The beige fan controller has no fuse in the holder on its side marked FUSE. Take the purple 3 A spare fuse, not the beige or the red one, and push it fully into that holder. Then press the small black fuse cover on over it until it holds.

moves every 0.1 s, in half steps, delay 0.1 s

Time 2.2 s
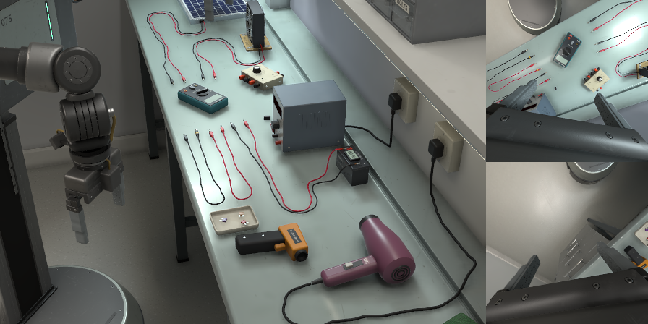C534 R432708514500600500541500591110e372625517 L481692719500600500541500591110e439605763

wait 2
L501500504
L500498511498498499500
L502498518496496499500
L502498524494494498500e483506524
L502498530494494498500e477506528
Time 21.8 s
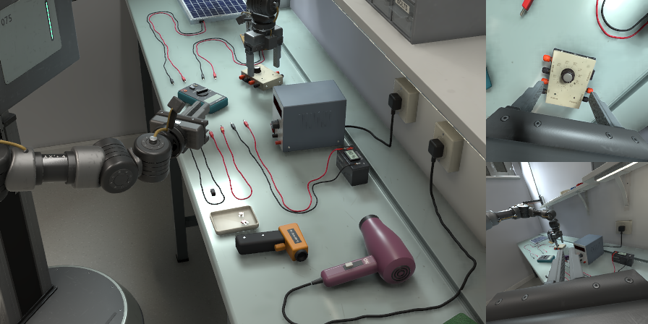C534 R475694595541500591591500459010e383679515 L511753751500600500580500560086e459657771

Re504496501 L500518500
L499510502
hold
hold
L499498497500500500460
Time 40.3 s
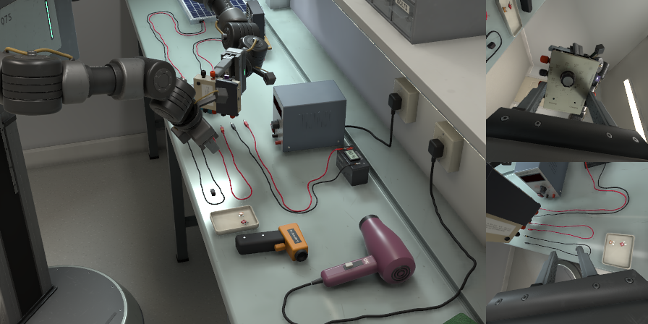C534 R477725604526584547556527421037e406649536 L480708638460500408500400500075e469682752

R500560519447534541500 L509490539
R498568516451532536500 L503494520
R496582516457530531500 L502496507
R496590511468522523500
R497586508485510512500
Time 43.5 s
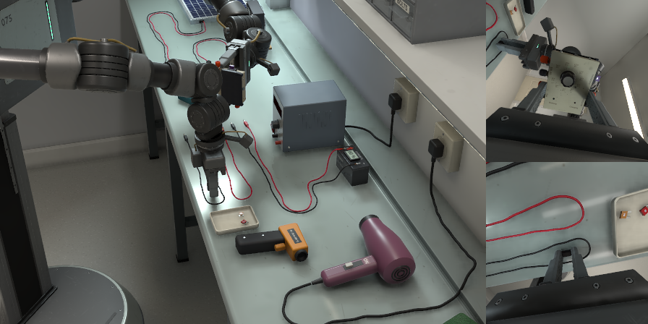C534 R477762609500600500524500403018e427665584 L483707646460500408500400500075e467680758

R500488500
R500474500
R498452499
R498432499500496500500
R501404496500484500500
R502386494500472500500
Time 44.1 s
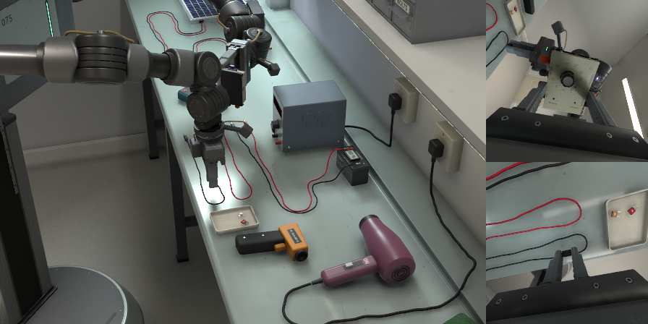C534 R477753609500600500524500403018e426659582 L483707646460500408500400500075e467680758

R503374492500458500500
R503374491499448502500 L498498499
R504374489499442502500 L496500492
R505374491500442500500 L492502480
R503374491500442500500 L488504462
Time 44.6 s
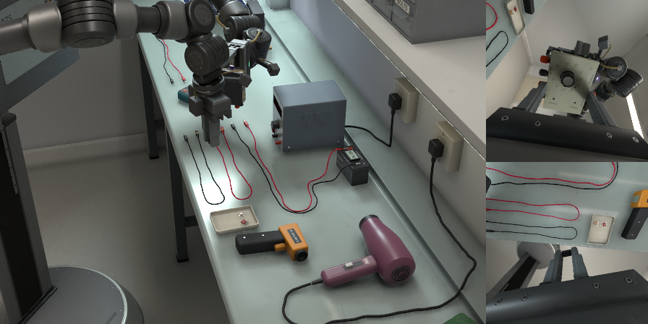C534 R478719607500600500563500422018e421631583 L482707645460500408500400500075e468680757

R503382491500446500500 L482506443
R503396491500452500500 L478508424
R503416491500462500500 L475510415
R502442494499474502500 L475512410
R501464496499484502500 L477512411
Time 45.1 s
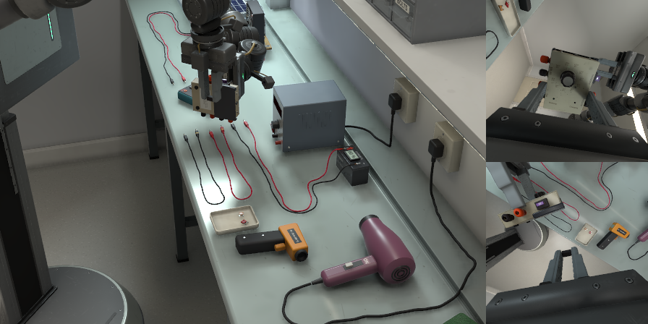C534 R479692605501600500589499455018e414616591 L477709628460500408500400500075e473685744

R501484498500492500500 L478510420
L481508434
L485506452
L491502471
L498500489
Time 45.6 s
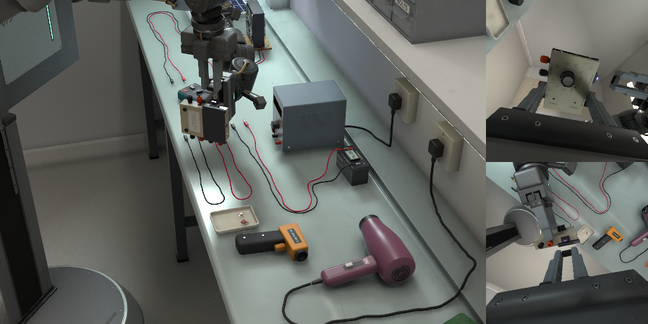C534 R480689604500600500591500459018e414615592 L473712611460500408500400500075e475688733

hold
hold
L498498499
hold
hold
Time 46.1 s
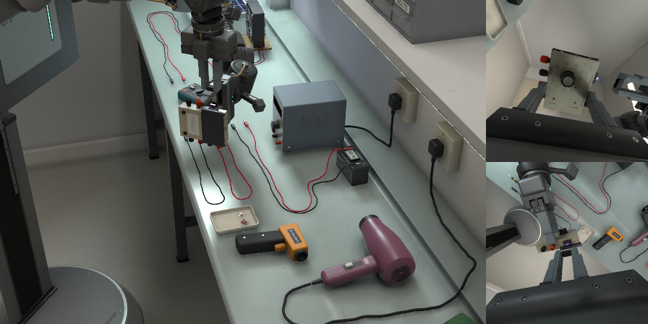C534 R480689605500600500591500459018e414615592 L472712609460500408500400500075e475689731

hold
R499506502
R500514500500498500500
R500526500
R500532500500498500500
R500528500
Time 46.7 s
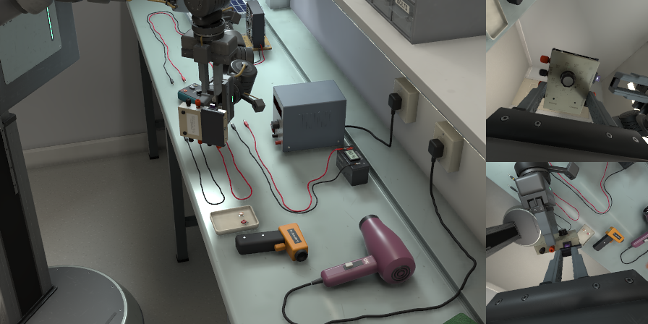C534 R480692605500600500592500460018e415617591 L472712610460500408500400500075e475689731

R498520499
R498510499
hold
hold
hold
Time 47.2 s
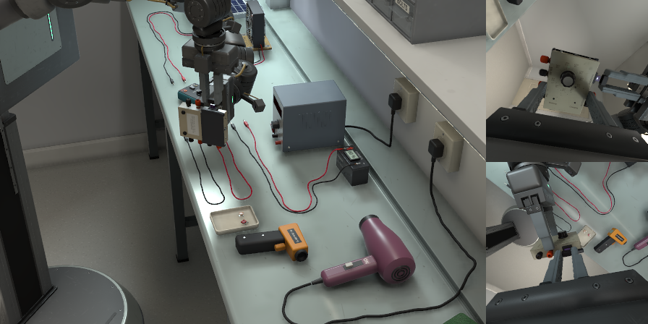C534 R480697605500600500592500460018e416619589 L472712610460500408500400500075e475689731

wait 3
R498504499500496500500
R498510499500492500500
R498512499500490500500
R497510501500490500500
R497508501500492500500
R497506501
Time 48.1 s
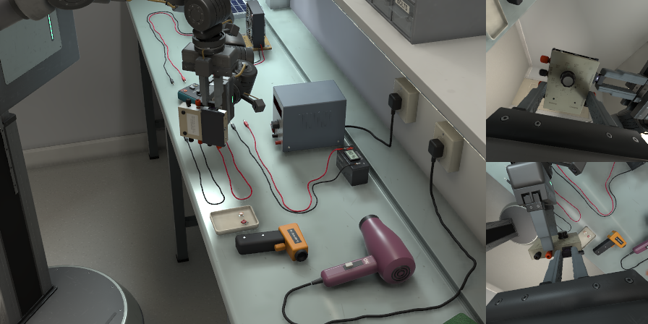C534 R480699605500600500594500467018e416619589 L472712610460500408500400500075e475689731

R498506499500508500500
R498504499500518500500
R498504499500524500500
R500504500500522500500
R500506500
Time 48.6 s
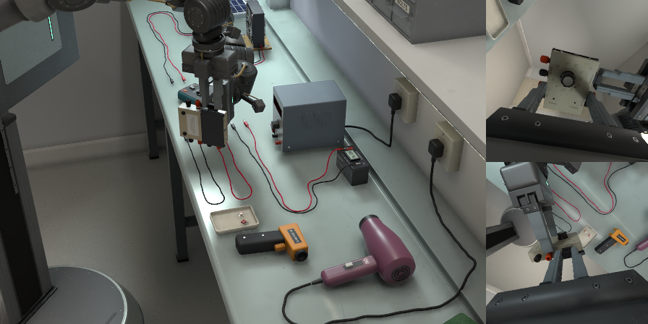C534 R479700605500600500590500457018e416620588 L472712610460501408500400499075e475688731

R503508499500502500500
R503510499500492500500
R501510498500484500500
R501510498500480500500
R501508498500482500500 L498490499494502498500
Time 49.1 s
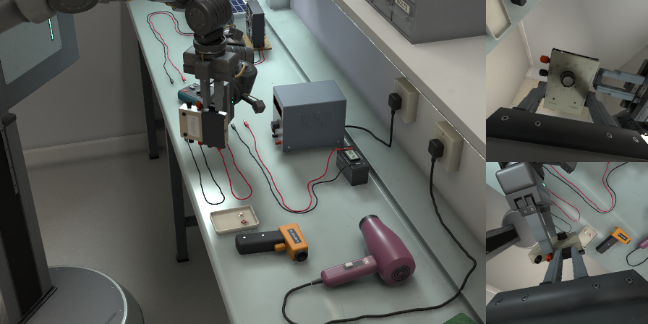C534 R480701604500600500592500460018e417621588 L473713610460502408501400498075e475688731

R498510499500494500500
R498512499498508499500
R496518499
R496524499500504500500
R496524501
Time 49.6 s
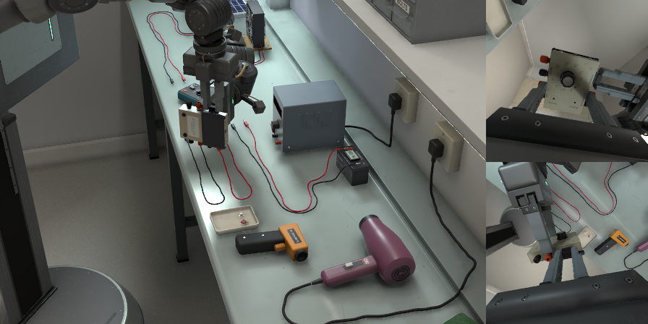C534 R480701604500600500592500461018e417621588 L473713610460502409501400497075e475688731

hold
hold
R497506501
R499494504 L500484500
R499494504
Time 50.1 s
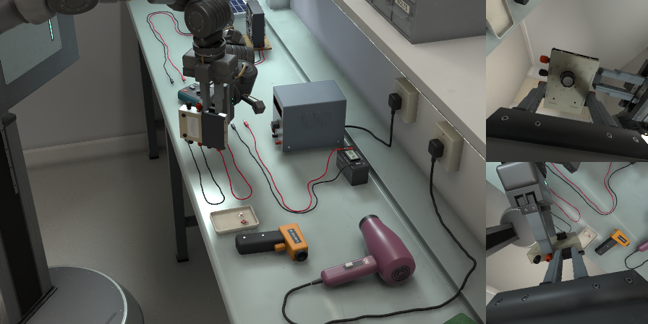C534 R480702604500600500592500460018e417621587 L472713610459503409501400497075e475688731

R497498503
R497500501
R500500500
hold
hold
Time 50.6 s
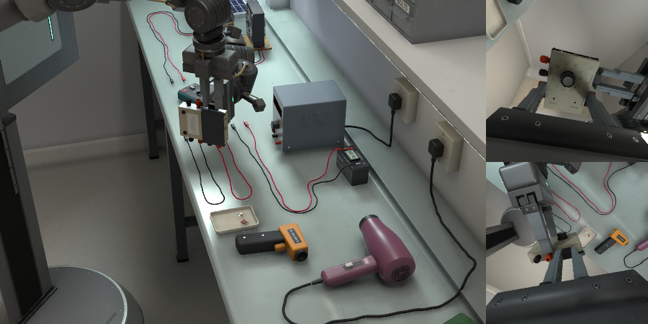C534 R480700604500600500592500460018e416620588 L473712609459500409500400500075e475688731

R497502501
R497504501
hold
hold
hold
R499502502500500500510
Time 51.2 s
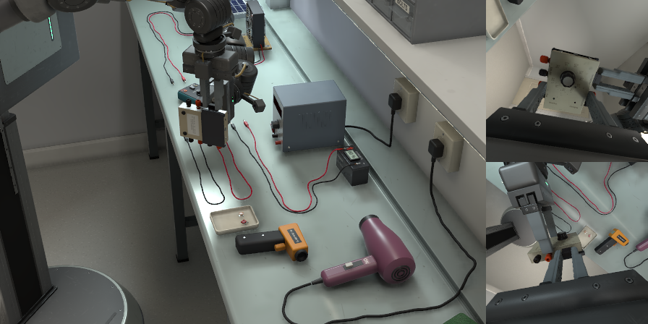C534 R480700604500600500592500460018e416620588 L473712610459500409500400500075e475688731

R499502502500500500508
hold
R498500499
hold
hold
hold
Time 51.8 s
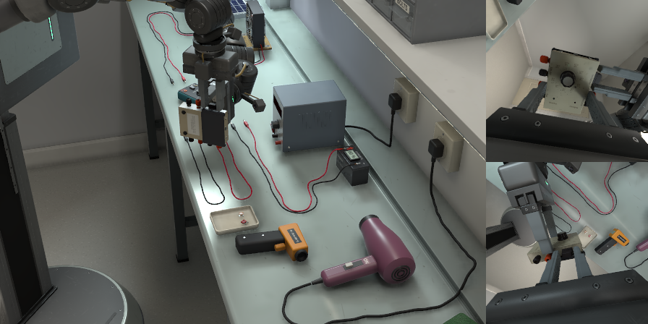C534 R480701605500600500592500460026e416620588 L473712610460500409500400500075e475688731

hold
R500494500
R500484500
R494468494500500500505
R485450482
R468450459500500500518 L498498506501500503500
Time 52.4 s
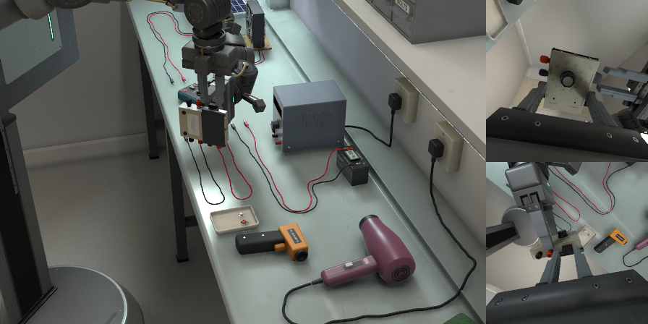C534 R479696604500600500592500460027e416619589 L473712610460500409500400500075e475689731

R450468431 L501500515507498505500
R438484412500500500513 L505500534517496512500
R434488406 L510502555529494521500
R437488414500500500510 L517504578537494526500e491446567
R443488427 L517506595544492531500e487438572
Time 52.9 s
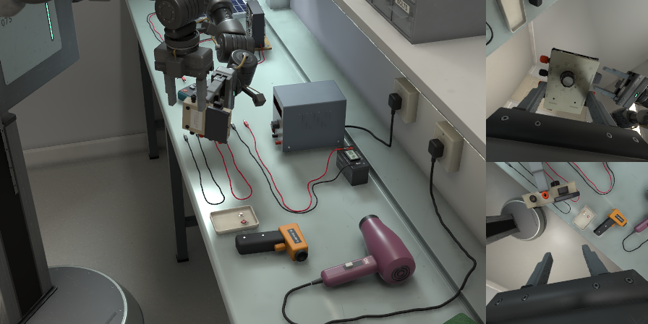C534 R466690584501600500592500460064e405608570 L474713618462510408511402485075e474685738

R456492444499500502503 L518506604547490534500e479440575
R471496462 L518506604547488536500e478446568
R485496478 L520506603547484536500
L522508604547482534500
L520506605548480532500
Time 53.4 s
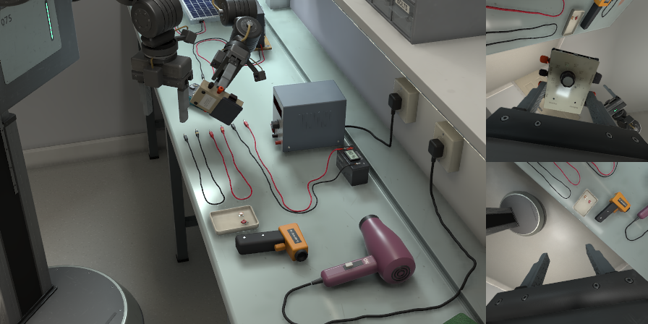C534 R458688573500600500592500460070e396605557 L480715647466539415545427448075e468668760

L520504605546476531500
L520506605547472530500
R498500499 L520506605545470529500
L520506605546470527500e476464532
L521506607544466526500e473464527
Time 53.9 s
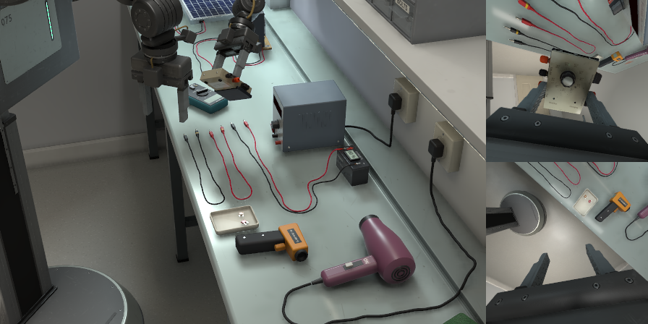C534 R458688573500600500592500460070e397605557 L485717671471561426571462441075e462661769

L522504605542464524500
L521504607543462522500
L522506605542460519500
L524510604541458517500
L527516603540456514500
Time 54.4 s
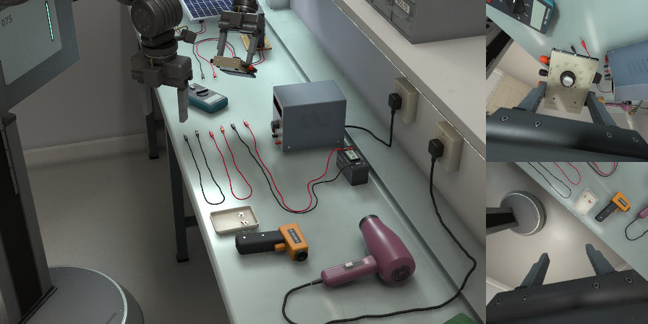C534 R458688573500600500592500461070e396605557 L490719698479581445592497462075e456654776

L532522601538454512500
L534528599537450509500
L537536598537448505500e494494504
L538540594535450502500
L541540593535448502500
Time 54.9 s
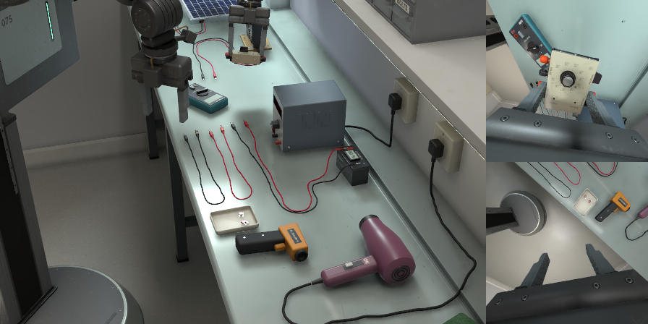C534 R458688574500600500592500460070e396605557 L500727726493595469599511510075e453653778

L541542593533448501500
L539544593534448499500
L535548587532452499500
L529554572528460499500
L522564552519472500500
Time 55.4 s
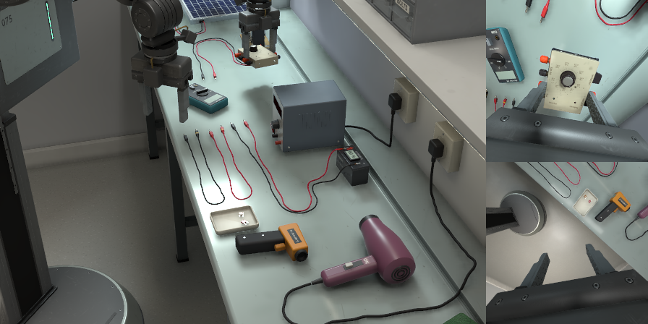C534 R458688574500600500592500460070e396605557 L509738746500600493587504549075e455655777

L512570526511486500500
L503562510e510518489
L500544500
L498522499
hold
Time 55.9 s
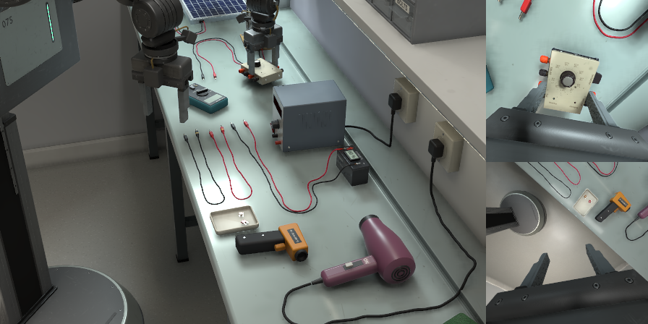C534 R458688574500600500592500461070e396605557 L511753752500600499582500557075e458659773

L498500499
hold
L500498500502498501500
hold
hold
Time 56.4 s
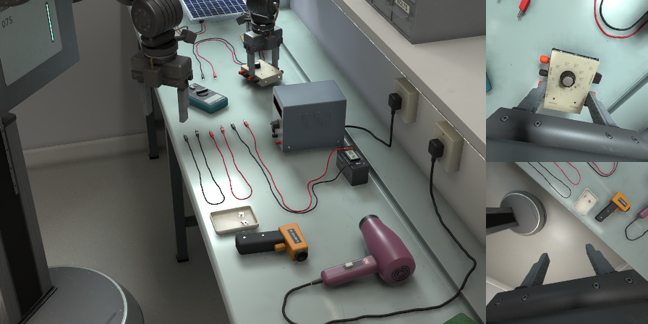C534 R458688574500600500592500461070e396605557 L511753752500600500581500558075e459660773

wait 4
R497498497
hold
hold
hold
R500500500 L498502499
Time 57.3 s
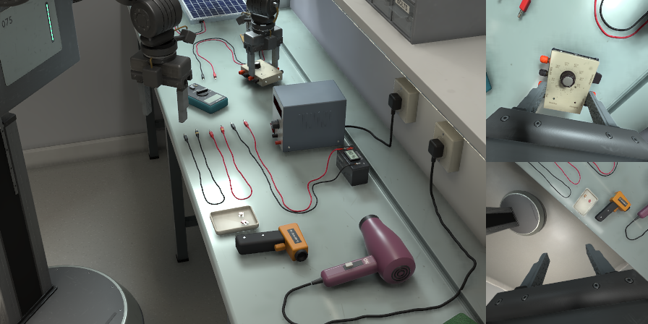C534 R457688573500600500592500460070e396605557 L511753752500600500581500558075e459660773

L498506499
L498508499
L501508498
R498500499 L501508498
L500506500500502500500
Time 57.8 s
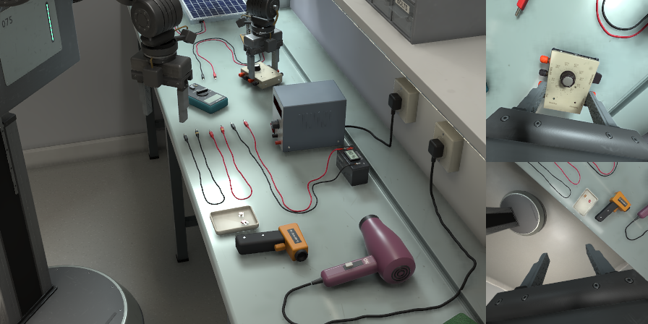C534 R458688573500600500592500461070e396605557 L511756751500600500581500558075e459661772

L498502499
L498500499500500500517
hold
hold
hold
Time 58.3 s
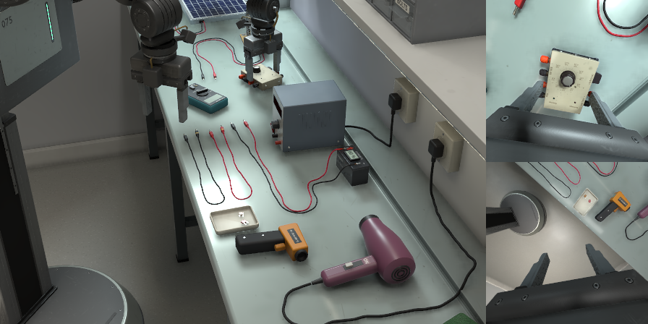C534 R457688573500600500592500461070e396605557 L511757751500600500582500558092e459661772

hold
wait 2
L500490500
L500478500500500500504
L500456500
L498438499500500500507
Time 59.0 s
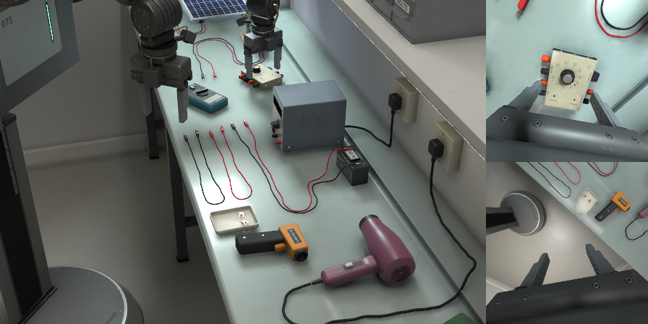C534 R458688573500600500592500460070e396605557 L511754751500600500582500558096e459661772

L498428499
L498430499
L500446500
L500466500
L500484500
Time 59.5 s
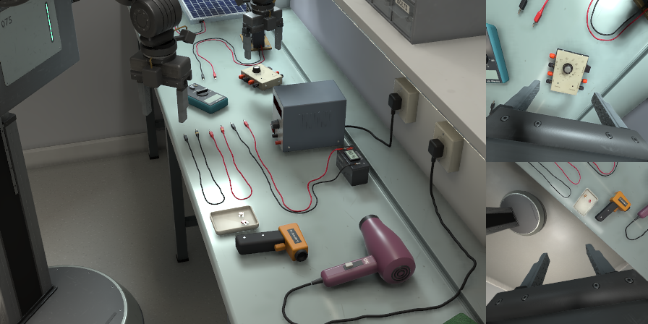C534 R457688573500600500592500460070e396605557 L511738751500600500582500558099e457655774

hold
hold
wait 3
L501502498
hold
L500500500
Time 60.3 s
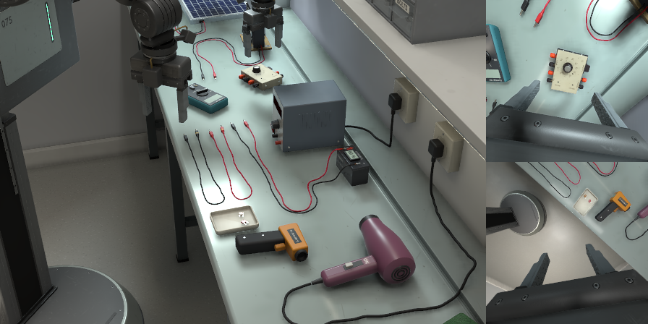C534 R457688573500600500592500461070e396605557 L511737751500600500582500558099e457654774

hold
hold
hold
hold
hold
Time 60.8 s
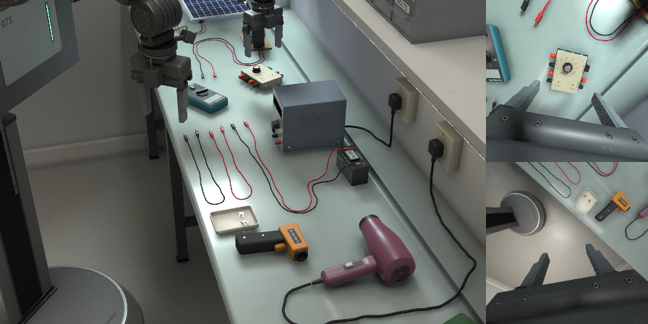C534 R457688573500600500592500460070e396605557 L511737751500600500582500558099e457654774

hold
hold
hold
hold
hold
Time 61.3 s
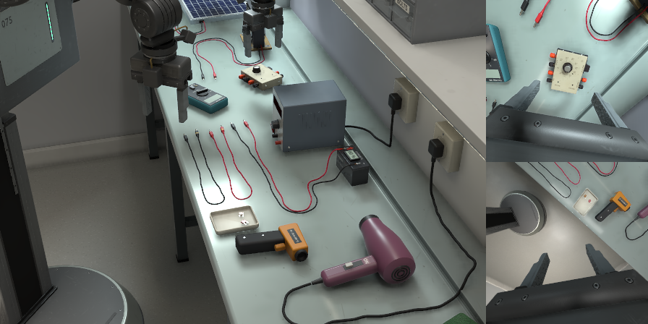C534 R458688573500600500592500460070e396605557 L511737751500600500582500558099e457654774

done
